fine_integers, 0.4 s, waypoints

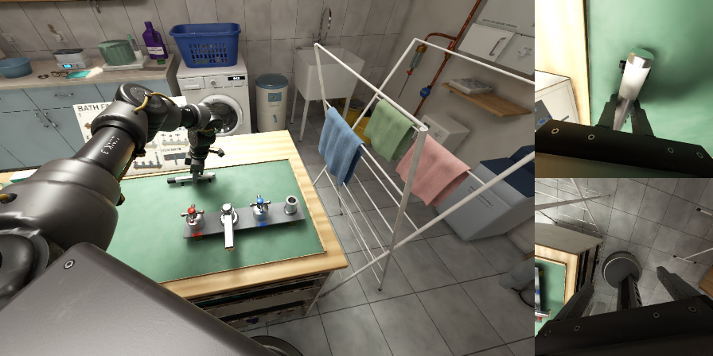R 340 -299 326, 0 0 -100, -43 -90 0, 110. L 537 554 32, -20 28 -94, -81 -58 0, 24. Base. Camera 123 34 647, 63 29 -72, 42 -91 0
34033,-29922,32557,30656,-6850,-69,11000,53736,55398,3189,-26208,13490,4624,2386,0,0,0

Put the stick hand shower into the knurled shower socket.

34014,-29921,32562,30652,-6873,-45,11000,53717,55040,6367,-26195,13556,4581,0,-6,1,0
